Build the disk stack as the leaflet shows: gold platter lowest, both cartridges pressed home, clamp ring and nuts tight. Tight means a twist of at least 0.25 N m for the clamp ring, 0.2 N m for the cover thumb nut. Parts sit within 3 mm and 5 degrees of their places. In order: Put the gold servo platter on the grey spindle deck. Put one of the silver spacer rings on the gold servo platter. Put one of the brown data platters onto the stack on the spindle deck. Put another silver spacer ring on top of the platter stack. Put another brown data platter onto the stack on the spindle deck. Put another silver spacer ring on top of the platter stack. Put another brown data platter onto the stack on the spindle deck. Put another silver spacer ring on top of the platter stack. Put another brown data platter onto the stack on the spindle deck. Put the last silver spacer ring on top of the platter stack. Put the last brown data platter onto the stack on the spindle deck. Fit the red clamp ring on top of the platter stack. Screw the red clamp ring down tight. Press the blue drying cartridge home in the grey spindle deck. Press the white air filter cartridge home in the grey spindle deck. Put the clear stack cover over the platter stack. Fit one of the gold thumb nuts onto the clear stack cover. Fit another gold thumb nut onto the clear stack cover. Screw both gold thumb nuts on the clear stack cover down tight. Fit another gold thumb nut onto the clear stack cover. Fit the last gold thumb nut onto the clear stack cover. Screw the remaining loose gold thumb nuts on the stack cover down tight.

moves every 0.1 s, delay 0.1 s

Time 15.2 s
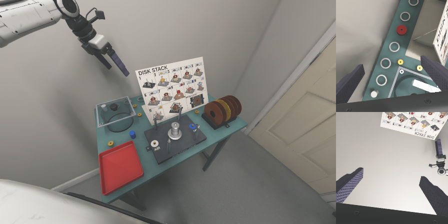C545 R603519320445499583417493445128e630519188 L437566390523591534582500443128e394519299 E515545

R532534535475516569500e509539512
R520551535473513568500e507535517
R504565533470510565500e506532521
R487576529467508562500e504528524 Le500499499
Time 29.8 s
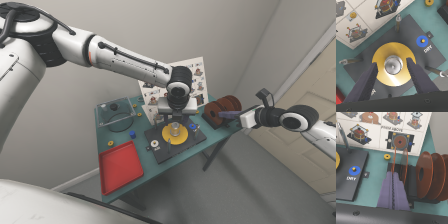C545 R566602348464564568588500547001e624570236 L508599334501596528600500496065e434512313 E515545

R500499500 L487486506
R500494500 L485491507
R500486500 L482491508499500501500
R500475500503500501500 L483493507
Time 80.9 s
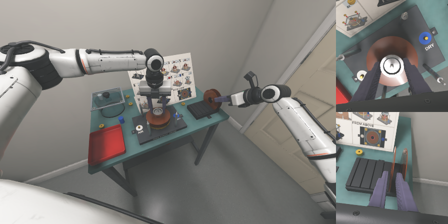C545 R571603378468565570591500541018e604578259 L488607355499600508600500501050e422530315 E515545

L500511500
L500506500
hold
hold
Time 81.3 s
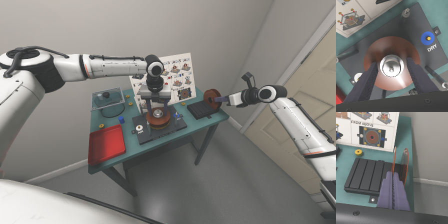C545 R571603378469565570591500541001e603578259 L488610355500600508600500501065e422532315 E515545

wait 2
R500499500 L500499500
R500493500 L500493500
R500486500501500501500 L500484499
R501477500503500501500 L498471499
R501468499505500502500 L494461498e493479495
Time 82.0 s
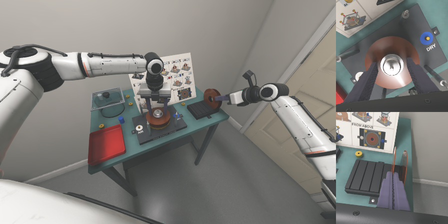C545 R571599378468564570591500541001e604576259 L488605354500600508600500501065e421529315 E515545

R501455498510500505500 L481463493501500500500
R500448496515500506500 L467472488503500500500
R495451493517499504500 L454484484504500500500
R487459491518498499500 L444493482505500500500
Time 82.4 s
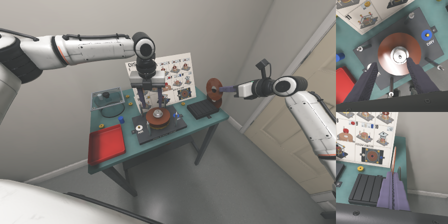C545 R571579377465549580591499541001e608577255 L477591351500599511600500501065e407523308 E515545

R475477487518496491500 L441497481505500500500
R463493483517495484500 L441497480505501500500
R454505481517494480500 L441497480505501501500
R449510479518494477500 L441497480505500501500
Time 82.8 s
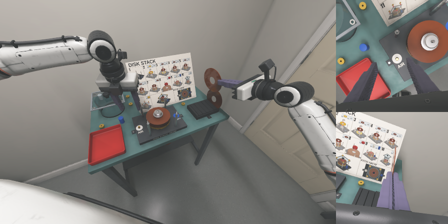C545 R558571371466532588586473543001e608584248 L452589342501598520600499500065e383528290 E515545

R447512478518494475500 L441498480504500501500
R447511478518494475500 L441498480504500501500
R447511478518494475500 L441497480505500501500
R447511478518494475500 L441496480505500500500
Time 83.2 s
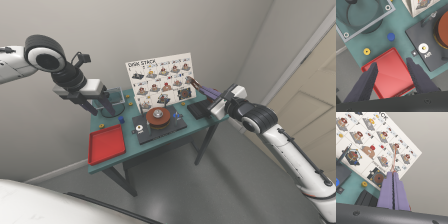C545 R535576361467520592564433537001e599595244 L426588334500596527600500500065e367537264 E515545

R447510478518494475500 L441497480505499500500e488530436
R447511477517494475500 L441497480505499501500e495532439
R447511477517494475500 L441497480505500501500e502529443
R448511478517494476500 L441497480505500501500e507525449
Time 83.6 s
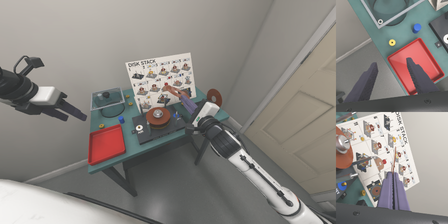C545 R512581351465508593531407520001e588603242 L400586325500593535600499500065e365550237 E515545

R455514481515495480500 L446497482504500501500e508521457
R465518485512496484500 L453498485504500501500e509515468
R480525491507497490500 L467499489e507511480
R492530496503498496500 L480499493501499500500e504505489
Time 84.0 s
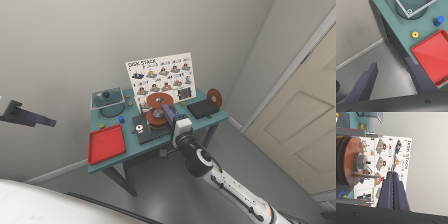C545 R495587344460501592504400502001e581606240 L380585318501591541600500500065e368556224 E515545

R498527499 L491499497501499500500
R500518500
R501508501 L500500500500500501500
R501503501
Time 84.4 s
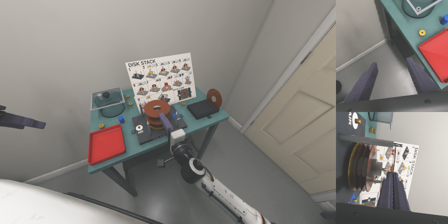C545 R493598343458500591501400500001e577610233 L375585316500590543600500500065e369558221 E515545

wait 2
R500499500
hold
R500499500
hold
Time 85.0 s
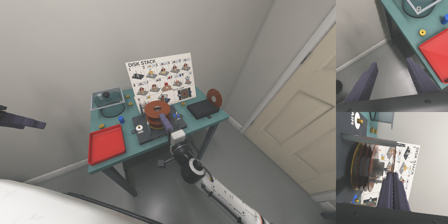C545 R493598343459500591501400500001e577610233 L375585316500591543600500500065e369558221 E515545

R500499500
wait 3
R501504500
R501508500
R500511500
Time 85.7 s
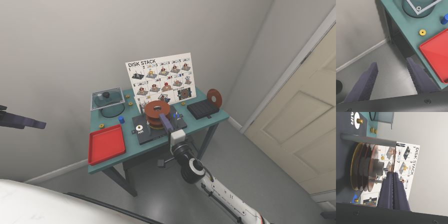C545 R493599343459500591501400500001e577610232 L375585316500591543600500500065e369558221 E515545

R499512500500501500500
R500511500
R500510500500500499510
R500508500500500500507
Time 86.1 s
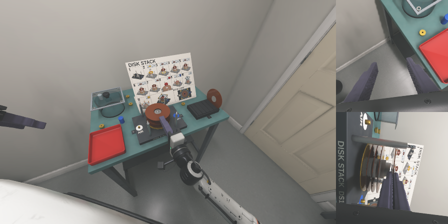C545 R493604343459500591500400500001e574612229 L375585316500590543600500500065e369558221 E515545

R500506500500500500500
hold
hold
hold
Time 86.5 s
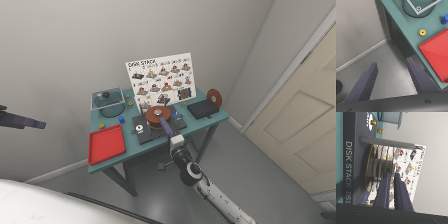C545 R493606343459500591500400500007e573612228 L375585316500590543600500500065e369558221 E515545

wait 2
R501500499
R503500494
R506500487
R511499479499501502500
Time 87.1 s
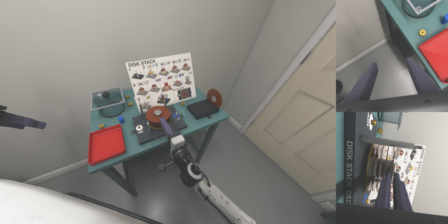C545 R494606341459500591500400500006e575612226 L375585316500591543600500500065e369558221 E515545

R516497475496502504500
R521492483490506510500
R524487495483509517500
R525485505478512522500
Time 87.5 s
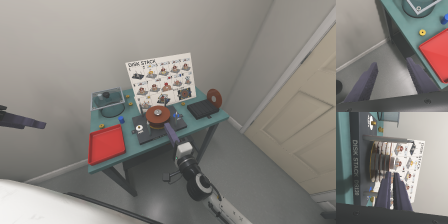C545 R500604333463504593508401507006e580612220 L375585316500590543600500500065e369558221 E515545

R524484509475513524500
R523483508474513525500e489499524
R523483507474513525512
R523484507474513525500
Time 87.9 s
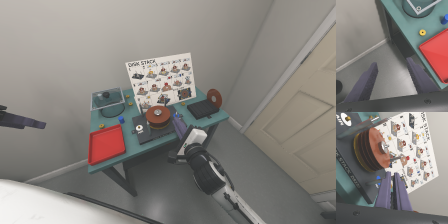C545 R511597336475527593545418536006e578611227 L375585316500590543600500500065e369558221 E515545

R523484507474513525500
R524484507474514525500
R526484508474514524500
R534485511475513522500
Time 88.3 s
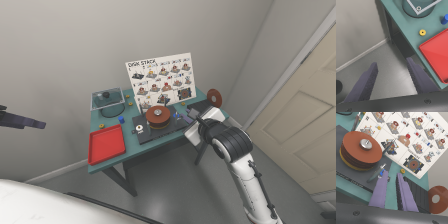C545 R523589339476555580581466548018e565607246 L375585316500590543600500500065e369558221 E515545

R544488514477511518500
R552494517482508511500
R556500520488505504500
R559503521493503499500
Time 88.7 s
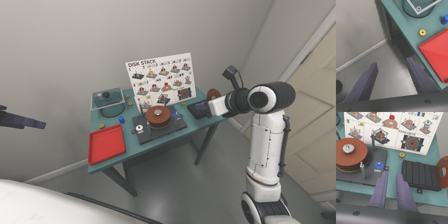C545 R542585346472572564591500541018e568597260 L375585316500590543600500500065e369558221 E515545

R559504522495501497500
R559504522495501497500
R558504522495501497500
R554504520496501497500
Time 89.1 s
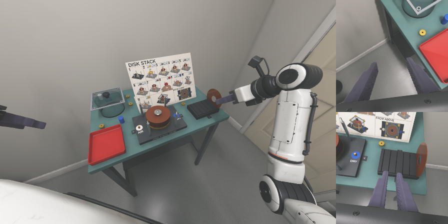C545 R568586355475578557592501540018e581587266 L375585316500590543600500500065e369558221 E515545

R547504517496502498500
R533503512497502498500
R519501508
R509501504
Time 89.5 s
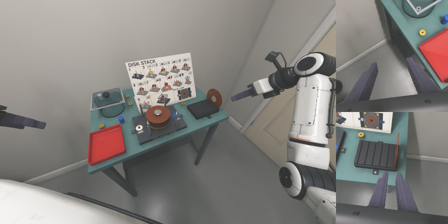C545 R585588362477582553592501539018e588579269 L375585316500590543600500500065e369558221 E515545

R503500501500500499500
hold
hold
hold
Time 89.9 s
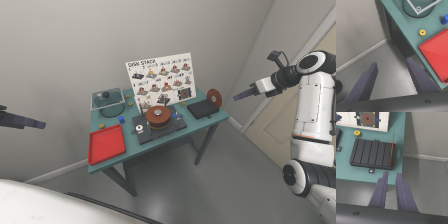C545 R587588362478582553592500539018e588579269 L375585316500590543600500500065e369558221 E515545

hold
R499501501
R499502500
hold
R500500500
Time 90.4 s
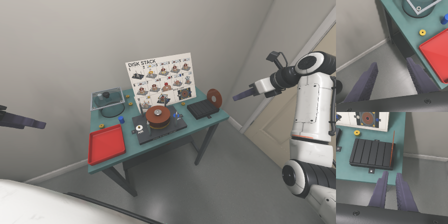C545 R587588363478582553592500538018e588579269 L375585316500590543600500500065e369558221 E515545

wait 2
L499500500
L499501499499500500500
L497502497498500499500
L495504494497499499500e499493496
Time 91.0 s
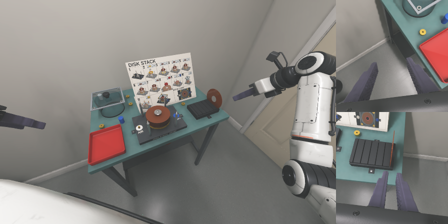C545 R587588363478582553592500538018e588579269 L374585315500591541600499500065e369558221 E515545

L493505491496499498500e499490493
L492506488495499498500e500490493
L490507486494498498500e500488492
L489507483493497497500e500485490
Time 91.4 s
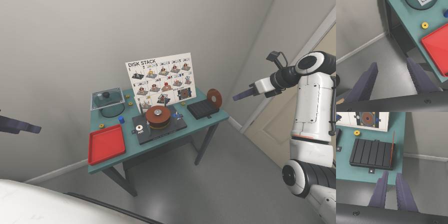C545 R587588363478582553592500539018e588579269 L371588311502593536600497502065e369555219 E515545

L487506481493497497500e500481491
L485504480492497497500e500479490
L484502479492496497500e500476492
L483500479492496497500e500472494
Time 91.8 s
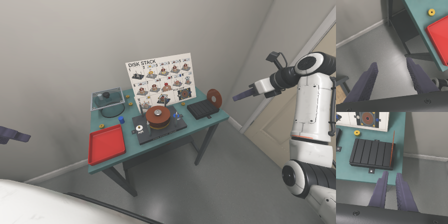C545 R587588363478582553592500539018e588579269 L364590302505597524599492508065e369544214 E515545

Re500500501 L482498478492495497500e501471495
L482495479492495497500e502470496
L482491480493495498500e503467498
L481488482493495498500e504465500
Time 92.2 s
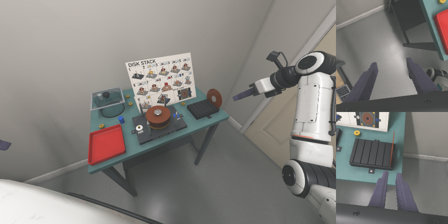C545 R587588363478582553592500538018e588579269 L356588293509599513598489517065e369531212 E515545

L482485484494495499500e504465505
L482482488495495499500e506465505
L483480491495495500500e506465510
L484478495496496501500e507466513
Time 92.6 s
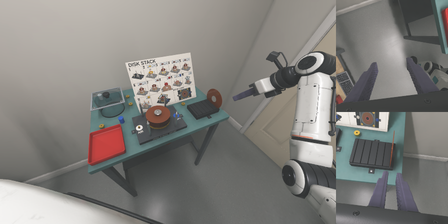C545 R587588363478582553592500538018e588579269 L348580287510599505596489525065e372515215 E515545

L486477499497497501500e508467515
L488476503497497501500e508469517
L489476506498497502500e509471519
L491478509499498503500e510473520
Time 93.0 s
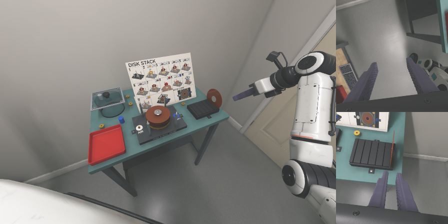C545 R587588363478582553592500538018e588579269 L343569288508600501595492530065e375502222 E515545

L493478512499499503500e510476521
L494479515e509479522
L496482516500500502500e508482522
L497484516500500503500e509484520
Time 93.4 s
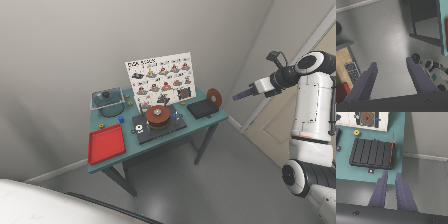C545 R587588363478582553592500538018e588579269 L340560294504600500595496531065e379492232 E515545

L499486516e508487519
L500488516500501502500e507490518
L500490515e506492516
L500492513500501501500e506493514
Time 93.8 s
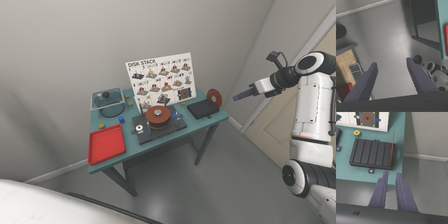C545 R587588363478582553592500538018e588579269 L340555301501600499595499530065e383487240 E515545

L501494511501501501500e505495510
L500496508501501501500e504497507
L500497505
L500499502
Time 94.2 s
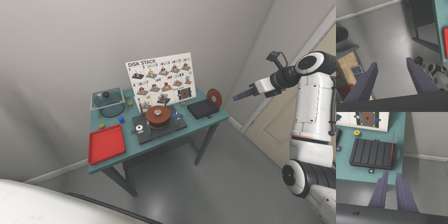C545 R587588363478582553592500538018e588579269 L340553305500600500596500528065e384486244 E515545

hold
hold
hold
B502500497
B508500490
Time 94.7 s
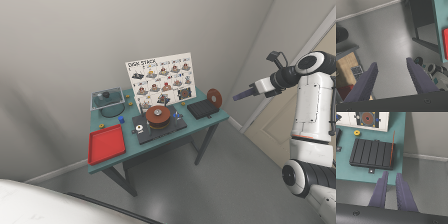C545 R587588363478582553592500538018e588579269 L340553305500600500596500529065e384486244 E515545

B517500479
R502502501 L502500503 B526499467
B534498456
B541498447
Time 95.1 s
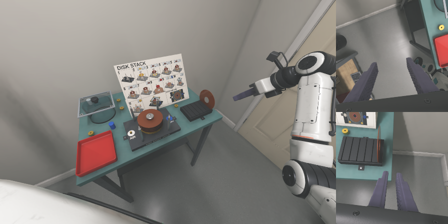C545 R587588362478582553592500538018e587579269 L341553305501600501596499528065e384486240 E515545

R501501500 L501500501 B547498439
B552497433
L501500502 B556496428
R502501500 B558496424
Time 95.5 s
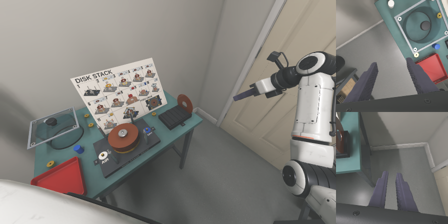C545 R587588362478582553592500538018e586579268 L341553305501600500596499528065e383486238 E515545

L501499500500501501500 B559496422
B559496423
L500499500500500500500 B558496425
B555496428
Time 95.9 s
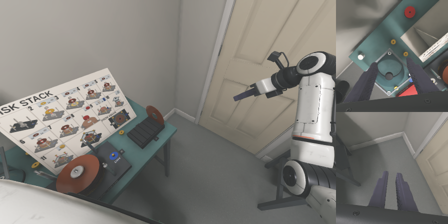C545 R587588362478582553592500539018e586579268 L341553305500600500596500528065e383485238 E515545

B551496433
L500500498 B546497440
R499499499 B540498449
B532499458
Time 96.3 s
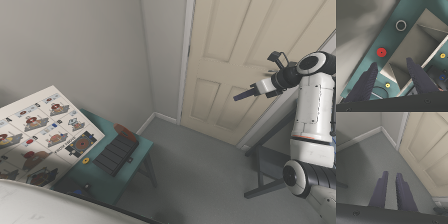C545 R587588362478582553592500539018e588579268 L341553305500600499596500528065e384486244 E515545

L499500498 B524499468
R499499499 L499499497 B516500479
R499499500 B507500491
R498499501 L498500498
